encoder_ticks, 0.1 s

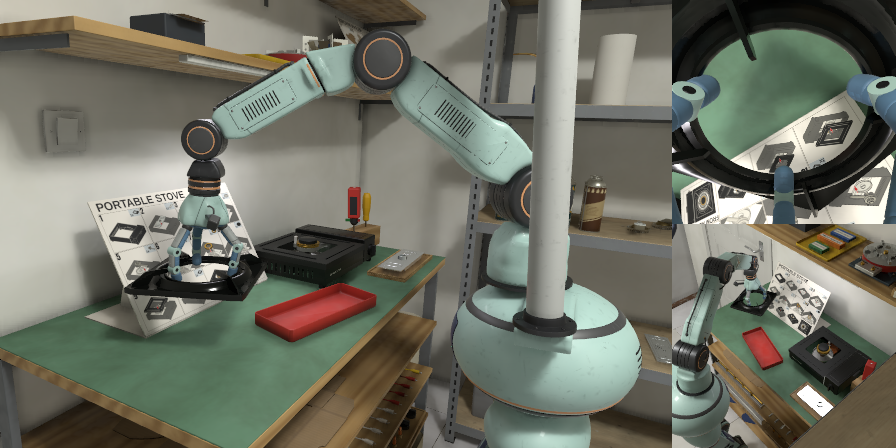R joints -30 43 75 -4 56 6, 538 305 153, 5 1 -100, 90 43 5, 100, tips 0 -58 146, 50 29 148, -50 29 148. Torso joints 314. Base. Camera -96 935 443, 46 -86 -22, -88 -48 4
1710,2532,2896,2006,2683,2120,100,0,-58,146,50,29,148,-50,29,148,314,0,0,2048

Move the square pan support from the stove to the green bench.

1711,2530,2898,2007,2683,2119,142,0,-92,138,92,55,128,-93,53,129,314,0,3,2048
